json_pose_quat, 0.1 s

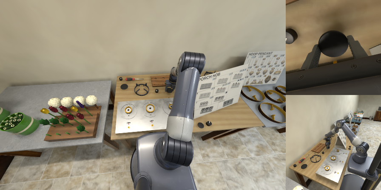R 579 -161 60, 0 0 -100, 0 -100 0, 62. Base. Camera 15 146 778, 59 -5 -81, -9 -100 0
{"arm": {"position": [0.579, -0.161, 0.060], "rotation": [0.000, -1.000, -0.002, 0.000], "gripper": 0.062}, "base": [0.000, 0.000, 0.000]}

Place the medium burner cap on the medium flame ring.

{"arm": {"position": [0.565, -0.133, 0.105], "rotation": [0.001, -1.000, -0.002, 0.001], "gripper": 0.053}}
